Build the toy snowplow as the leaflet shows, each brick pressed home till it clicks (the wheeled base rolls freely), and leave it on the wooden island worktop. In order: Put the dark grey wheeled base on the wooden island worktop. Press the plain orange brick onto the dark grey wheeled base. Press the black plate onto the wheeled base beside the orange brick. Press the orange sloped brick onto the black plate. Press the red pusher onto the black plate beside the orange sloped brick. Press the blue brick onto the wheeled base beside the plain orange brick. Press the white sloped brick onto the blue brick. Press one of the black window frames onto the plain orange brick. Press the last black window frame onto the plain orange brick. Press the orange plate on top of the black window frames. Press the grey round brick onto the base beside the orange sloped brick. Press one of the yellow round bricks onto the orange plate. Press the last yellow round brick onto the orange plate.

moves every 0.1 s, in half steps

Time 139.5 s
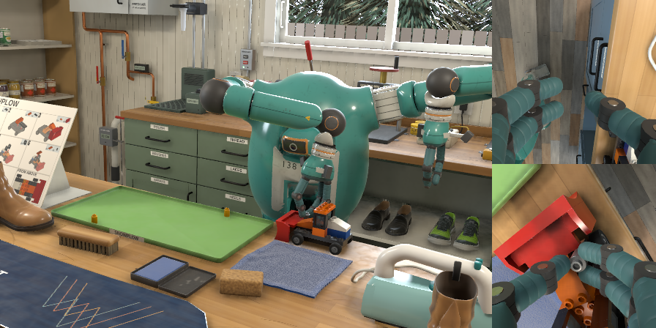C516 R543622576478597488587525544006t500488645i512512646m488511646e484554602 L615595568500600500450500413018t500518646i512482647m488484647e673538616

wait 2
R499502498
hold
R498502501
R498502501
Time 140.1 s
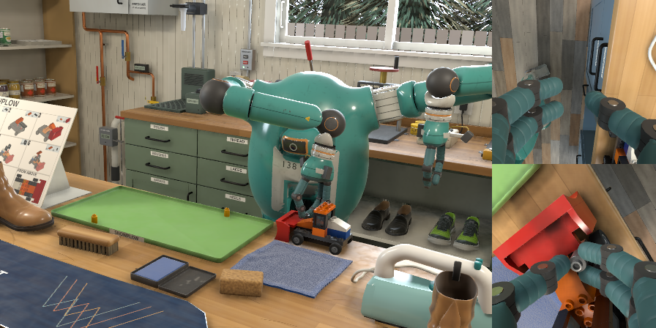C516 R543622576478597488587525544006t500488645i512512646m488511646e484554602 L615595568500600500450500413018t500518646i512482647m488484647e673538616

R500504500
hold
R500504500
R500506500
